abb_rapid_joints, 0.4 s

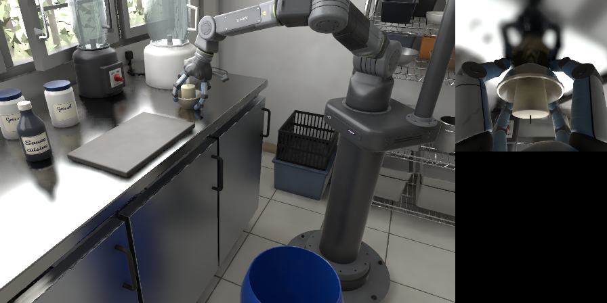R joints -25 57 -70 90 -111 -56 96, 610 -212 861, 34 -13 -93, 87 43 26, 93, tips 0 -56 146, 52 0 147, 0 53 147, -53 0 147. Camera 860 925 1297, -29 -82 -49, -95 33 1
MoveAbsJ [-25.1,57.2,-69.9,89.9,-110.6,-56.1,96.0], vmax, fine, tool0;
g_MoveTo 93.1;
Set_thumb [0.0,-56.2,146.4];
Set_index [52.1,0.1,146.5];
Set_middle [0.0,52.9,146.5];
Set_ring [-53.0,0.0,146.5];

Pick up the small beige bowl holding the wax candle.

g_MoveTo 82.0;
Set_thumb [0.0,-47.6,146.4];
Set_index [44.3,0.1,146.5];
Set_middle [0.1,50.8,146.6];
Set_ring [-52.2,0.0,146.6];
